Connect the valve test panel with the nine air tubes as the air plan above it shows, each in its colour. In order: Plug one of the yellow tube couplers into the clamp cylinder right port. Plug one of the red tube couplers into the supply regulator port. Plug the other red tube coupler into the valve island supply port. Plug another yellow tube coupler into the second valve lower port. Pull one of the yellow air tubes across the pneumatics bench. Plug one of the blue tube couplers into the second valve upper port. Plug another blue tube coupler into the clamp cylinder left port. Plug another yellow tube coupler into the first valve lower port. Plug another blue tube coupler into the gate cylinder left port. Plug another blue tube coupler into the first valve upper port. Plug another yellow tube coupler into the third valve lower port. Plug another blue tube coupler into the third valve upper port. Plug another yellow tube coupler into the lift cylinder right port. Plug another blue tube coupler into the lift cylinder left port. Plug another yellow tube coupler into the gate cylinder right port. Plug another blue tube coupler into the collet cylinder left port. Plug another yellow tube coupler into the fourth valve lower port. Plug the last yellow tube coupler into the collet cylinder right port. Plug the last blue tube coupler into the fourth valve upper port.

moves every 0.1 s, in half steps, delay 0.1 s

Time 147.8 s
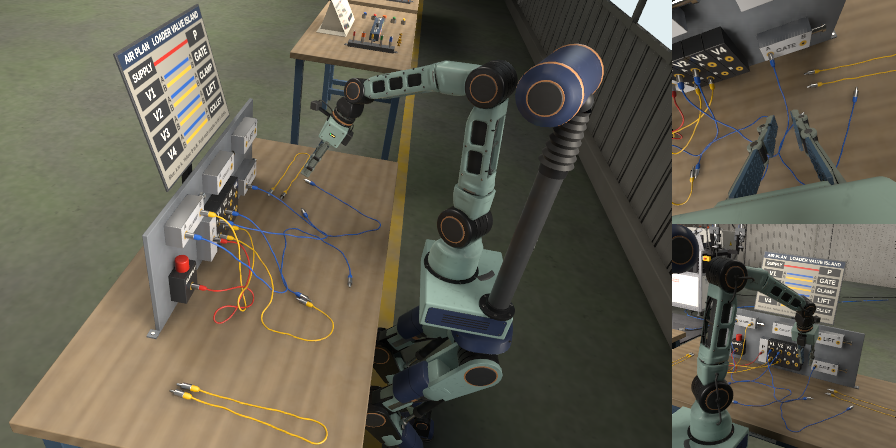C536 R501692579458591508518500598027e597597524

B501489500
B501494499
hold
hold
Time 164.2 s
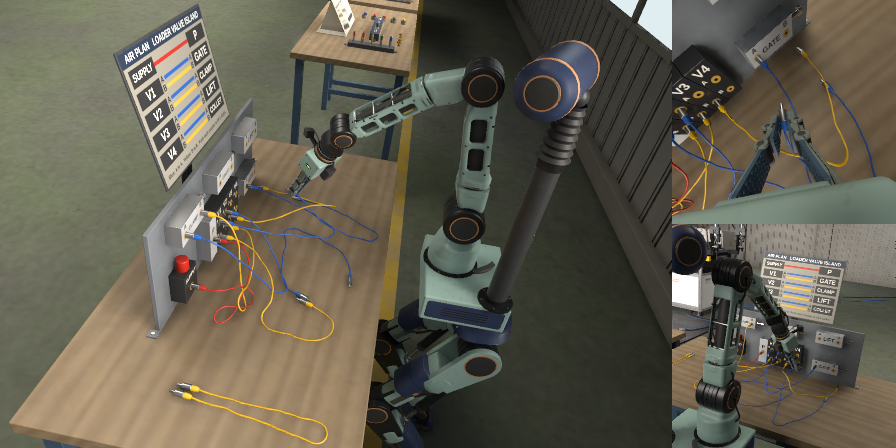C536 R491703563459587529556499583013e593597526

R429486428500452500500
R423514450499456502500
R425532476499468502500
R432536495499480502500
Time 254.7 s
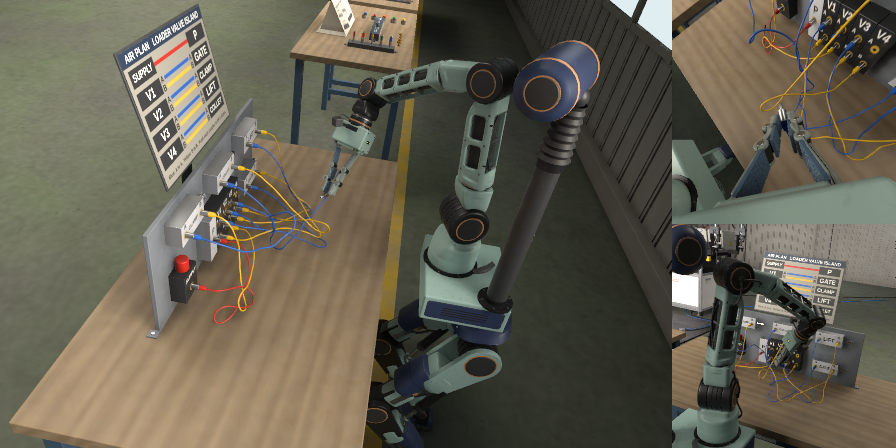C536 R515692554464583457424500565012e599597529

R417504537502558501500
R412512521502558501500
R409518506502560501500
R414522491502560501500
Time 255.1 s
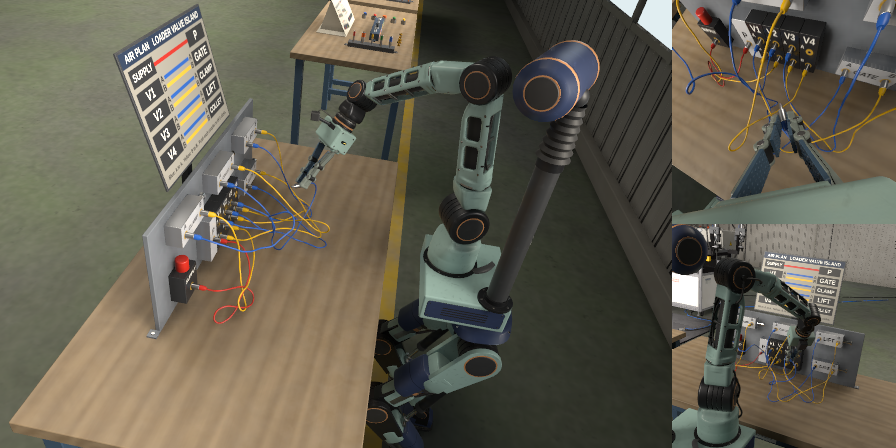C536 R496693561450584477459500591012e595597528

R417526481502558501500
R422530481502554501500e457506470
R430530487502548501500e444510461
R435532495502536501500e433516460
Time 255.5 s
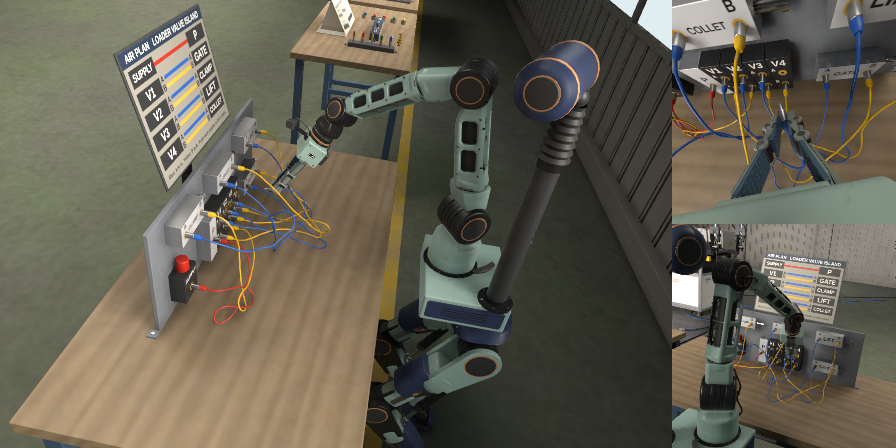C536 R479699558445584500500500600012e588598524

R438534501502522501500e428522466
R446532503499510502500e434524479
R455528503e448520491
R476516503e471512498
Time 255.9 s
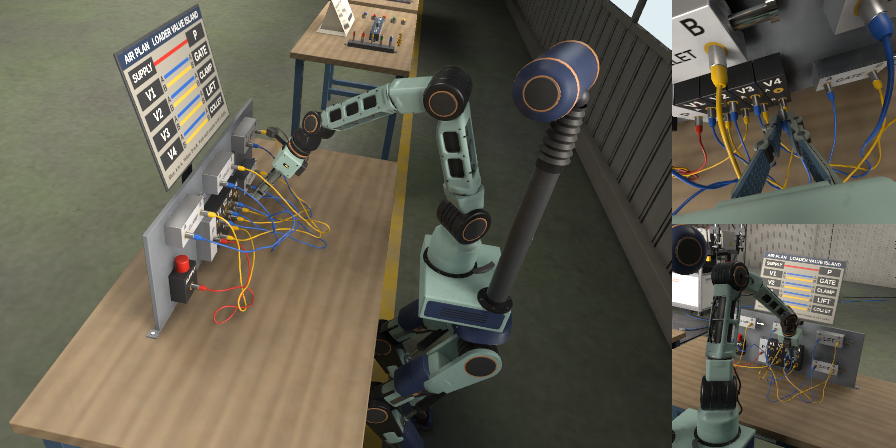C536 R466705559446584508515500599012e573602517

Re493504501
hold
hold
hold
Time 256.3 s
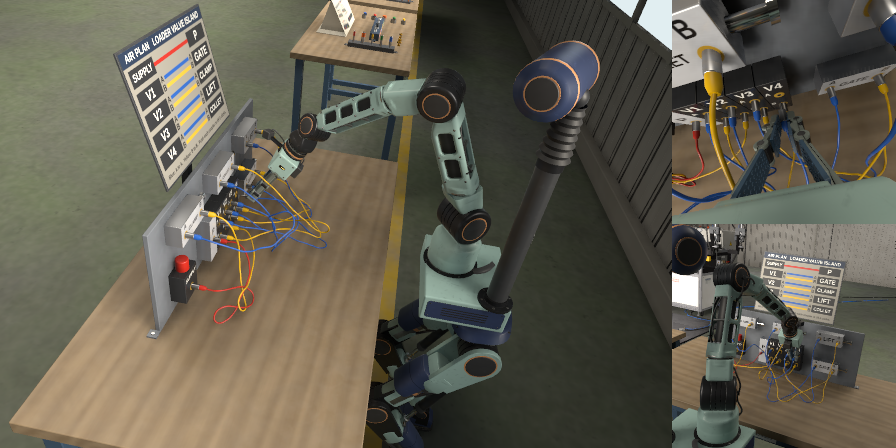C536 R464707559445583508515500599012e569604517

hold
R492500502503504499500
R484500505503508499500
R482500504
R486500501502502501500
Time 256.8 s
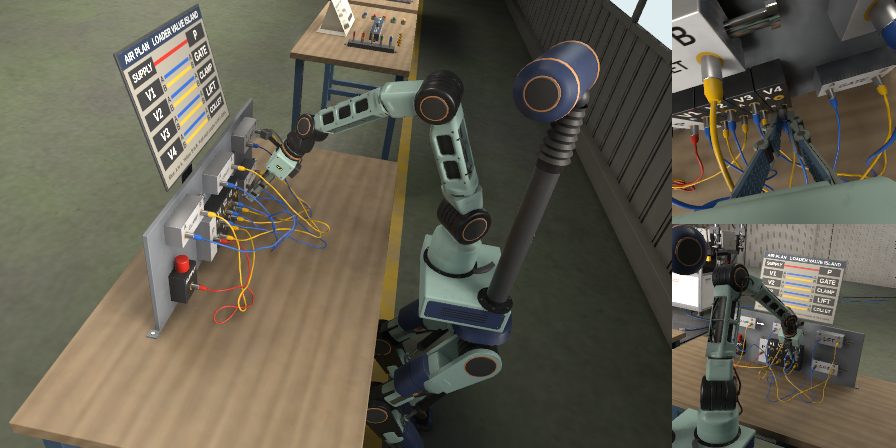C536 R463707559446583511518499598012e567605515

R490498502
R490498502
R490500502
R492500502
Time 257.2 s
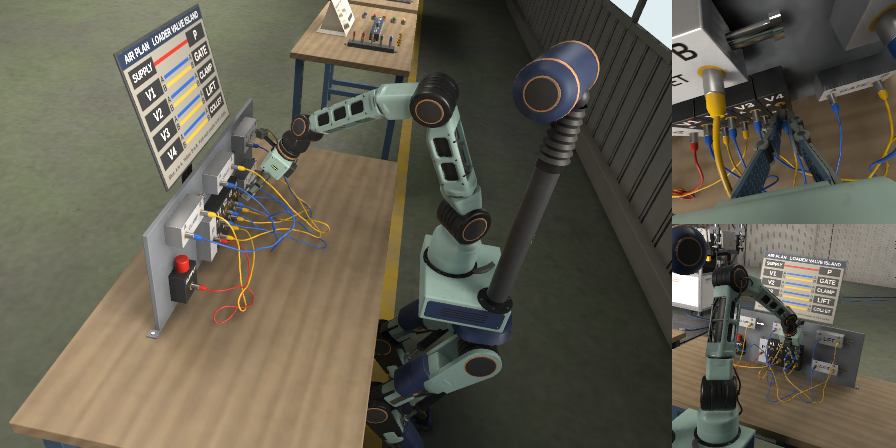C536 R460707560446583512519498598012e565606514

hold
R495500502
hold
hold
R487498502
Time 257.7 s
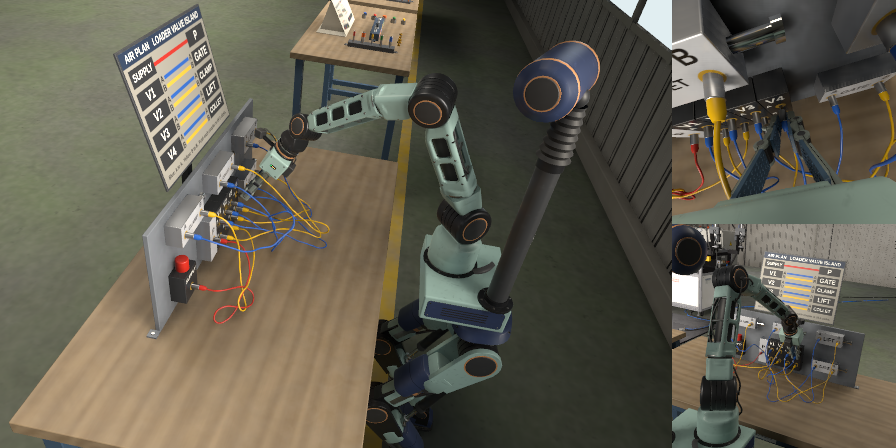C536 R459707560446583512518498598012e564606514

R480498503
R478498504
R473496504
R470496505
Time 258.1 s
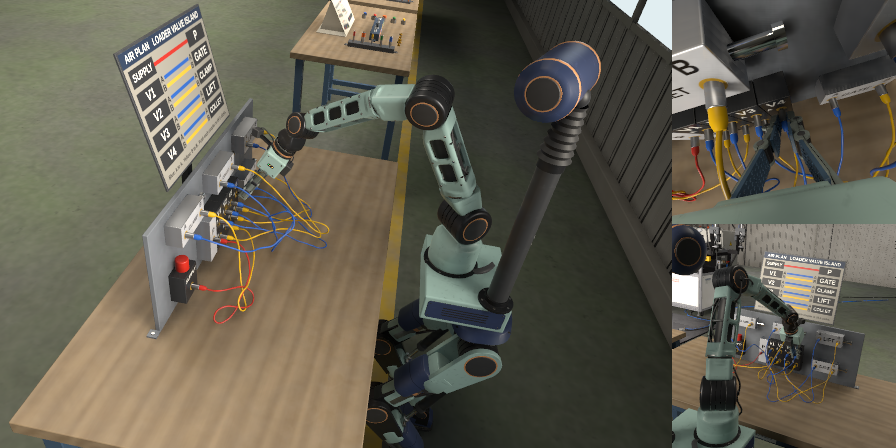C536 R457706560447584511519498598012e563607513

R473496504
R473494504
hold
hold
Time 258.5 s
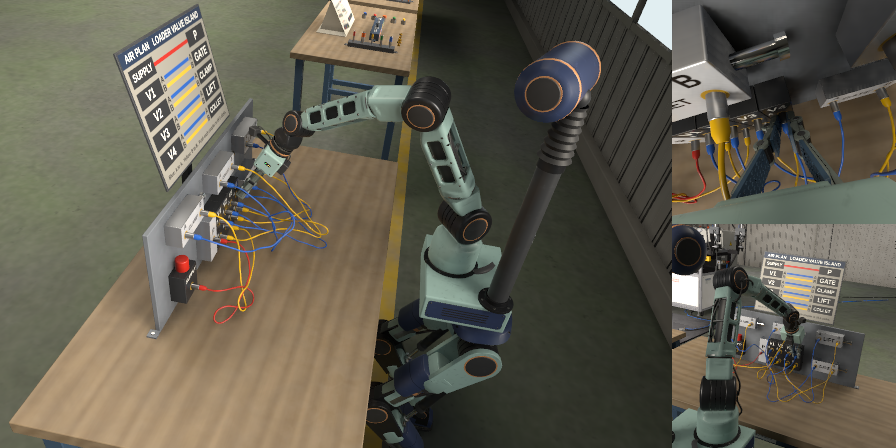C536 R456706560448585511519498598012e561608513

R486502501
R491504500
R498504499
R503504499
R504504497
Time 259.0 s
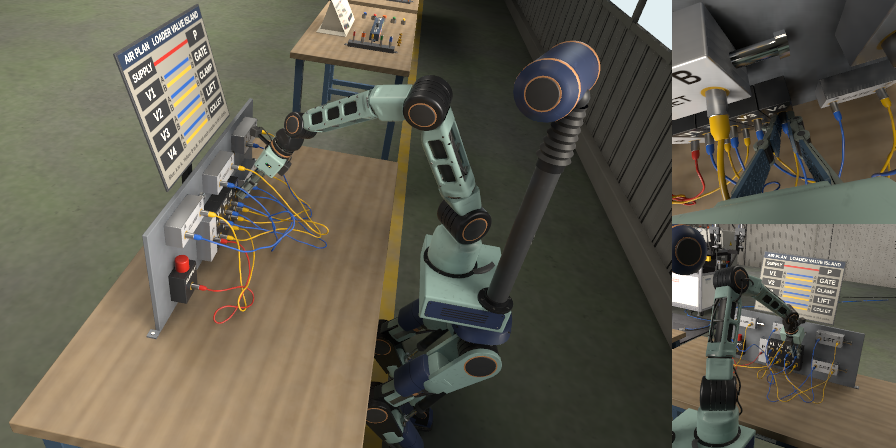C536 R456706560446583512519498598012e562608514

hold
hold
R503502499498500499514
hold
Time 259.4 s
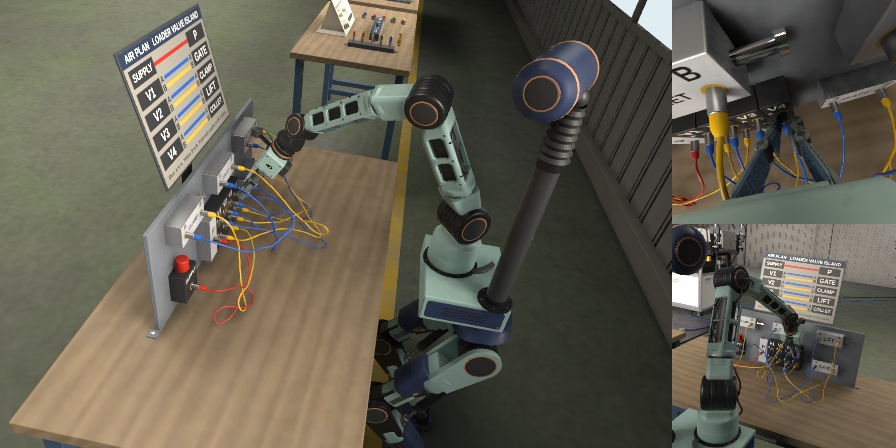C536 R456706560445583512519498598012e563607514

hold
hold
R510488498
R530468495
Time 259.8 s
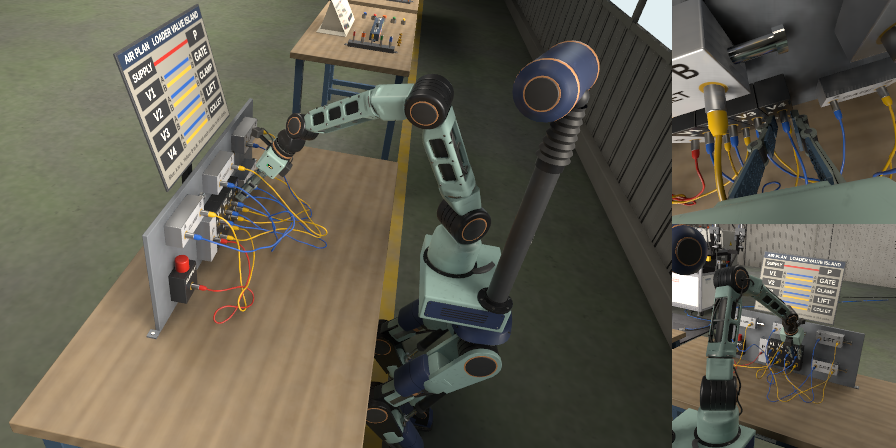C536 R457706560446583512519499598026e563607514

R552442492
R570426488501500498500
R575422488500500496500
R574426489498500495500
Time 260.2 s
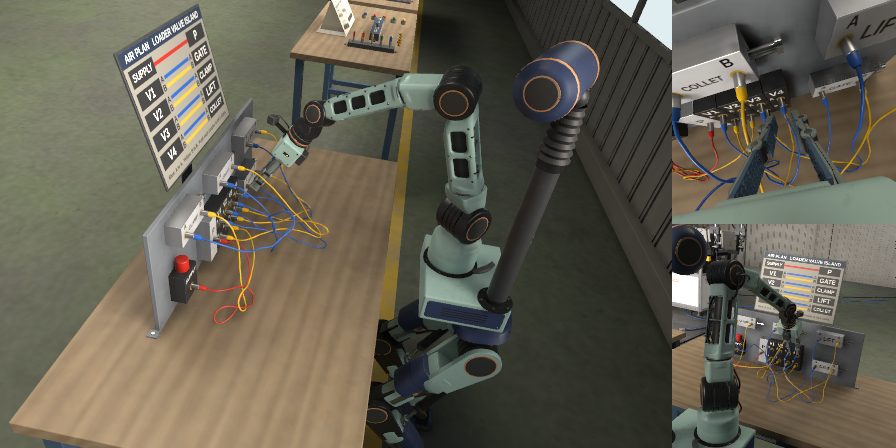C536 R469693558446583512518498598026e578601515

R574432489498500492540
R578430490498500492540e614494604
R583420492499502493540e614506597
R580420495500502496540
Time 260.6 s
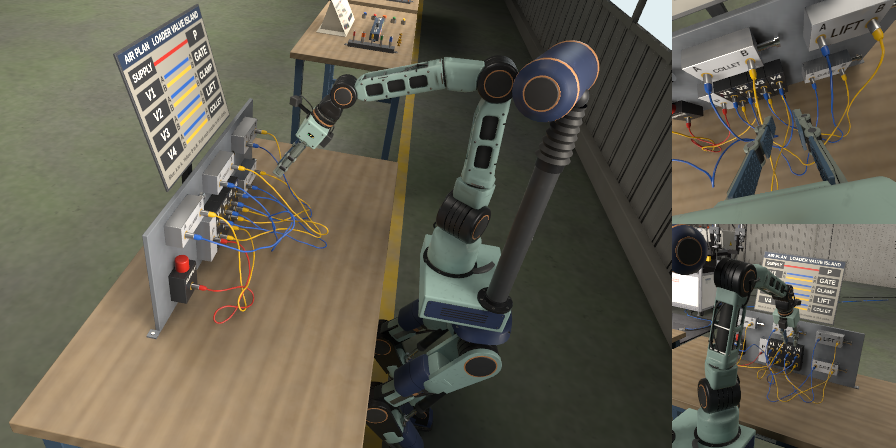C536 R485677555449585510518499598040e602597532

R563438493500502496536
R534466496
hold
hold
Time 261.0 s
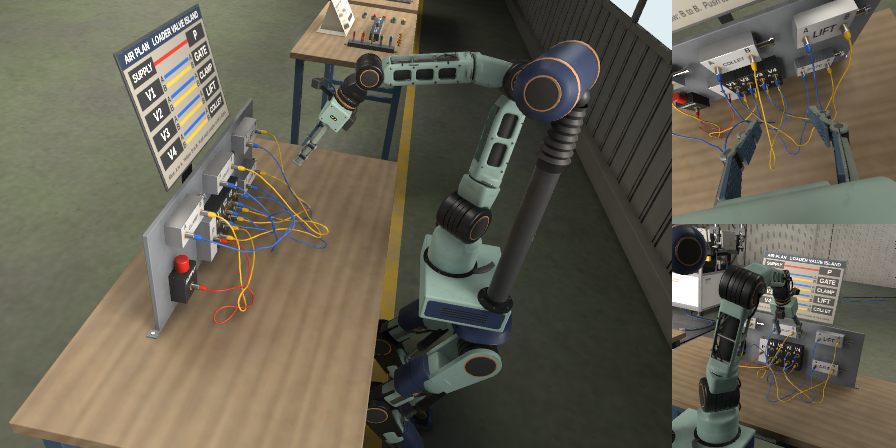C536 R497666554451586511519499598083e619600543

hold
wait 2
R501500498
R499500497
hold
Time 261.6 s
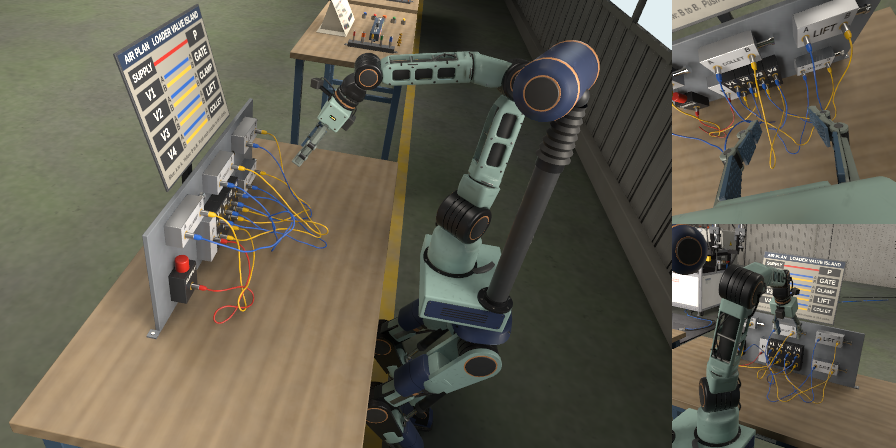C536 R496666554451587511519499598083e618600542

hold
hold
hold
hold
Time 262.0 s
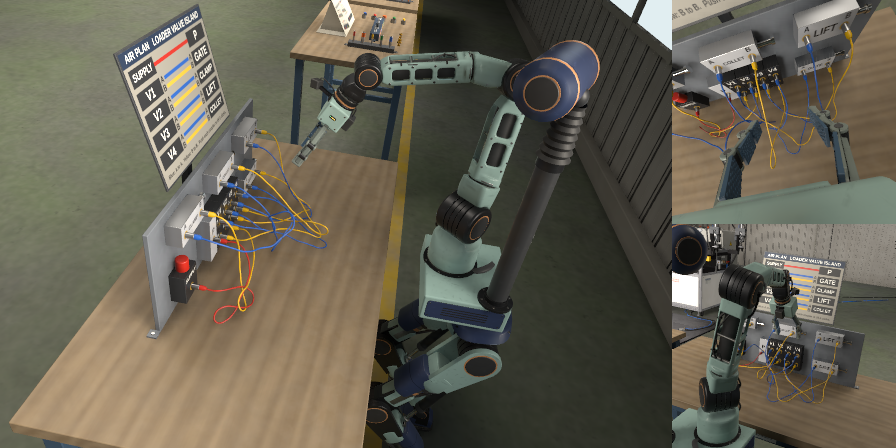C536 R496666554451587511519499598083e618599542

hold
hold
hold
hold
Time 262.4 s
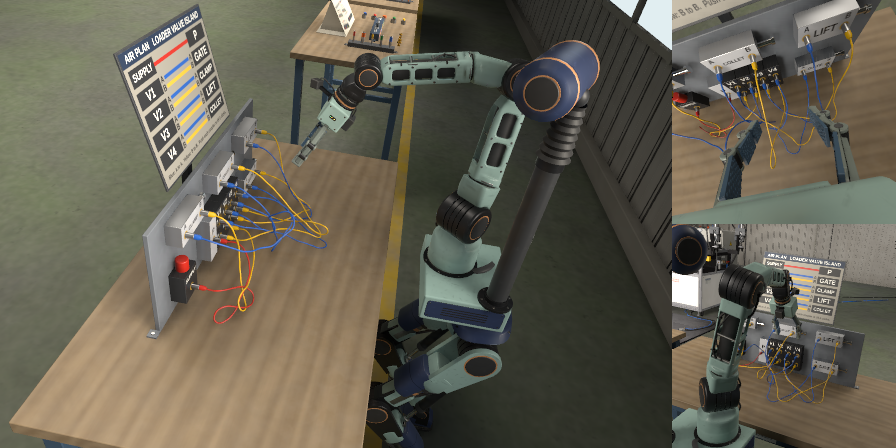C536 R496666554451587511519499598083e618599542

hold
hold
hold
hold
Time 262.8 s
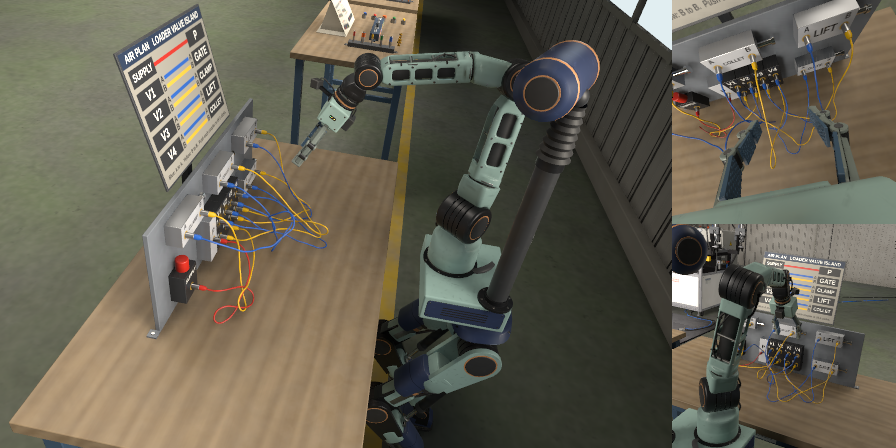C536 R496666554451587511519499598083e618599542

done
